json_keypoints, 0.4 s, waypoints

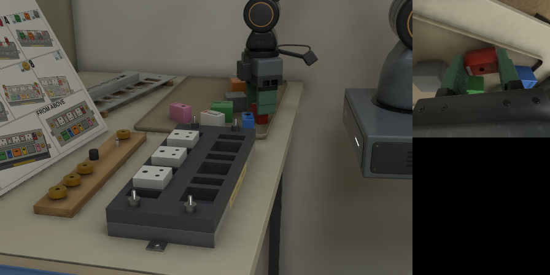R 359 -14 40, -1 0 -100, -39 92 1, 45. Base. Camera 345 1098 381, 11 -93 -35, -99 -11 -1
{"arm": {"points": [359.8, -14.5, 159.6, 372.0, -44.0, 39.4, 346.4, 15.9, 39.7]}, "base": [0.0, 0.0, 0.000]}

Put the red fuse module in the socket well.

{"arm": {"points": [359.8, -14.4, 165.0, 369.7, -38.7, 44.9, 348.6, 10.7, 45.2]}}
